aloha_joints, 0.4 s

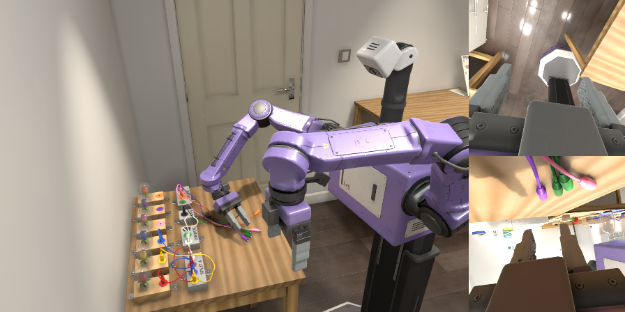R joints 115 54 33 93 14 -78 83, 451 -210 68, -27 80 -53, -95 -32 -1, 36. L joints 158 16 20 73 14 -109 48, 531 249 382, 0 0 -100, 0 -100 0, 94. Torso joints 759. Base. Camera 798 718 882, -30 -83 -47, -93 36 -6
[2.754, 0.275, 0.340, 1.279, 0.240, -1.903, 0.842, 1.00, 2.010, 0.944, 0.572, 1.616, 0.252, -1.369, 1.444, 0.38, 0.759, 0.000, 0.000, 0.000]

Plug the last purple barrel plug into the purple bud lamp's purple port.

[2.756, 0.276, 0.340, 1.282, 0.239, -1.901, 0.842, 1.00, 1.899, 0.896, 0.583, 1.552, 0.264, -1.321, 1.358, 0.21, 0.759, 0.000, 0.000, 0.000]
